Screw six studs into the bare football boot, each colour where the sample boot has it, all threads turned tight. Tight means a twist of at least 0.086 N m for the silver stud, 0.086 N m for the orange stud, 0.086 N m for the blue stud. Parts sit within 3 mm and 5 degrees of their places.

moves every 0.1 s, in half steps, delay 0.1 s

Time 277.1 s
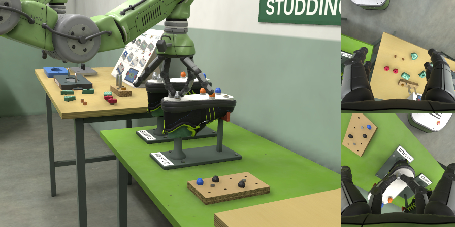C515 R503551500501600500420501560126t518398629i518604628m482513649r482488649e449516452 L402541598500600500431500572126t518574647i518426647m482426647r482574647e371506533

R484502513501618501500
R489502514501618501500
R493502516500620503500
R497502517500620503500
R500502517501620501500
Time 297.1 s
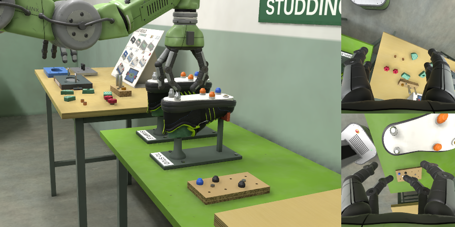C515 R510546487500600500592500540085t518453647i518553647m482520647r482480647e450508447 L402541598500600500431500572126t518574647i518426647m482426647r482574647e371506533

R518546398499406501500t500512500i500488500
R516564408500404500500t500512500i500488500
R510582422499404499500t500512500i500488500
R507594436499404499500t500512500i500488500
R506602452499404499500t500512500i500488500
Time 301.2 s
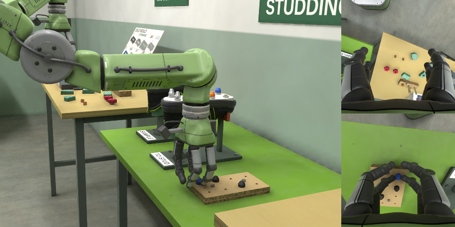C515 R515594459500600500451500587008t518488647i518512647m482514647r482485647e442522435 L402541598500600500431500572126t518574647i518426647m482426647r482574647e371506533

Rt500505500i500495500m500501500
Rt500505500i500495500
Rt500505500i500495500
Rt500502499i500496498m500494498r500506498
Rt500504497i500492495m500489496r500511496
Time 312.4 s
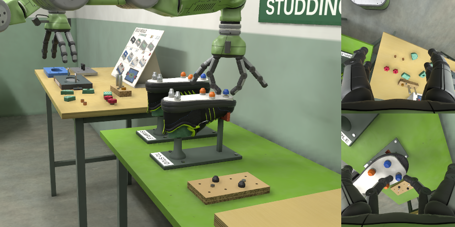C515 R541552521500600500598500479126t518401631i518604628m482520647r482480646e480487473 L402541598500600500431500572126t518574647i518426647m482426647r482574647e371505533

Rm500492500r500509500
Rm500490500r500510500
Rr500509500
Rm500492499r500506500
Rm500488498r500509499
R497500497m500486496r500513497
Rm500484495r500516495
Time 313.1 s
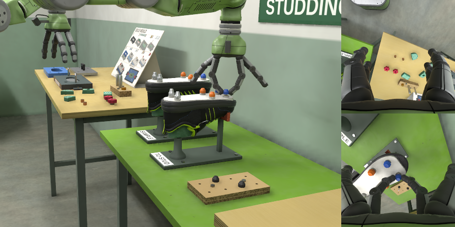C515 R541552521500600500598500479126t518401631i518604628m482514649r482487648e480487473 L402541598500600500431500572126t518574647i518426647m482426647r482574647e371505533

Rm500481492r500518492
Rr500518492
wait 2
R501500496500524500500
R506500494500552500500
R509502492500582500500
R510500487500604500500
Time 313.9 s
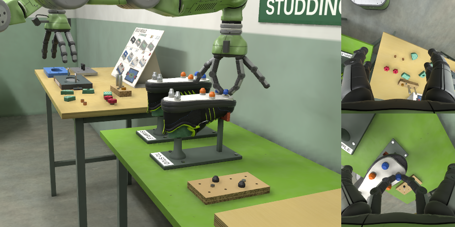C515 R542552521500600500586500449126t518401631i518604628m482514649r482487648e481488473 L402541598500600500431500572126t518574647i518426647m482426647r482574647e371505533

R510500484501616499500
R507502482501620499500
R503500480500620500500
R499502479500620500500
R496502479500620500500
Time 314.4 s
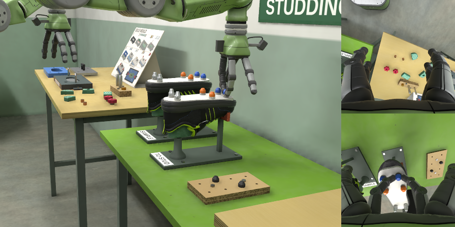C515 R544552517500600500499500400126t518401631i518604628m482513648r482487648e481493471 L402541598500600500431500572126t518574647i518426647m482426647r482574647e371505533

R492500480500620500500
R487502482500620500500
R485502484500618500500
R482500487500618500500
R482502490499620501500
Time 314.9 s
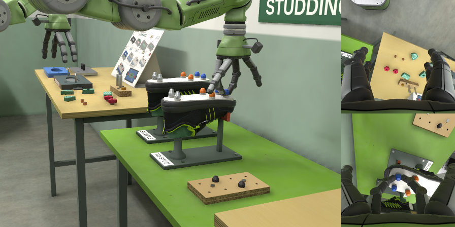C515 R542552513501600500413501451126t518401631i518604628m482513648r482487648e479500468 L402541598500600500431500572126t518574647i518426647m482426647r482574647e371505533

R480502494499620501500
R479500498500620500500
R480500503500620500500
R480502506499618501500
R483500508499618501500
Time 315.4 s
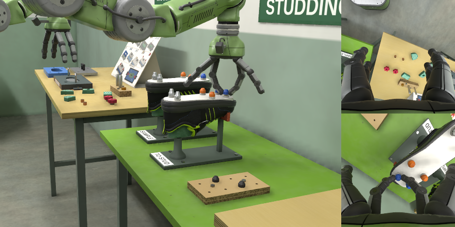C515 R537552513500600500415500552126t518401631i518604628m482513648r482487648e476506468 L402541598500600500431500572126t518574647i518426647m482426647r482574647e371505533

R486502511500618500500
R489502514500620500500
R491500514500620500500
R496500516501618501500
R501502516501618501500
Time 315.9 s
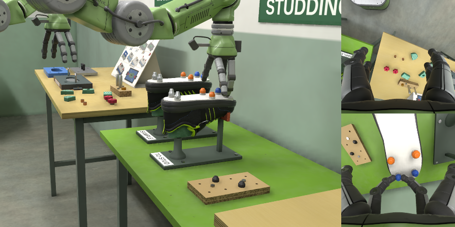C515 R535552517500600500504500600126t518401631i518604628m482513648r482487648e476507470 L402541598500600500431500572126t518574647i518426647m482426647r482574647e371505533

R504500516500618500500
R507500513500620500500
R510502510500620500500
R513502507501616501500
R510500504501596501500
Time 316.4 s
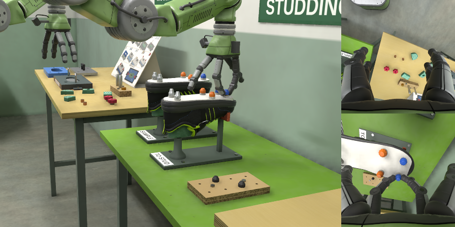C515 R538552521500600499588501547126t518401631i518604628m482513648r482487648e479504473 L402541598500600500431500572126t518574647i518426647m482426647r482574647e371505533

R508500500500570500500
R504502499501538499500
R500500497501514499500
hold
hold
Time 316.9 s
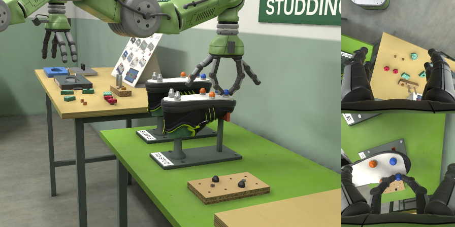C515 R539552521500600500599500515126t518401631i518604628m482513648r482487648e479503474 L402541598500600500431500572126t518574647i518426647m482426647r482574647e371505533

Rm500506500r500494500
Rm500511500r500489500
hold
Rm500509500
Rm500500499r500500499
Rm500497499r500503499
